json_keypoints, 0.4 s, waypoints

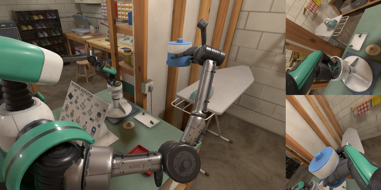R 624 -152 523, 8 93 -37, 100 -9 -1, 91, tips 15 -11 123, 20 96 126, 4 95 126, -13 93 122, -28 94 107. L 561 319 244, 8 16 -98, -89 46 0, 0, tips 15 -36 125, 16 -58 126, 7 -44 67, -10 -41 60, -21 -40 55. Base. Camera -12 -541 738, 61 61 -50, 71 -71 0
{"right": {"points": [615.3, -263.2, 566.7, 569.1, -147.1, 523.3, 679.8, -156.8, 521.8], "thumb": [14.9, -10.7, 123.5], "index": [20.2, 95.6, 126.2], "middle": [3.6, 95.3, 126.4], "ring": [-12.9, 93.1, 122.3], "little": [-27.8, 94.1, 107.3]}, "left": {"points": [551.3, 300.5, 362.1, 551.9, 323.9, 244.0, 569.6, 314.7, 243.9], "thumb": [15.4, -36.4, 124.6], "index": [15.9, -57.5, 125.5], "middle": [6.6, -44.4, 67.1], "ring": [-9.9, -41.3, 60.0], "little": [-21.0, -39.9, 54.5]}, "base": [0.0, 0.0, 0.000]}

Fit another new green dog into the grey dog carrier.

{"right": {"points": [614.9, -263.1, 567.1, 576.2, -147.6, 523.8, 672.1, -156.1, 522.5], "thumb": [16.4, 24.3, 127.4], "index": [19.9, 75.6, 127.2], "middle": [4.6, 83.1, 125.7], "ring": [-12.8, 89.9, 122.5], "little": [-27.8, 94.9, 107.4]}, "left": {"points": [551.5, 300.2, 356.8, 551.9, 323.6, 238.7, 569.7, 314.4, 238.6], "thumb": [16.2, -41.5, 123.3], "index": [16.7, -52.0, 123.8], "middle": [6.6, -44.4, 66.7], "ring": [-10.1, -41.3, 59.3], "little": [-20.7, -40.4, 54.2]}}
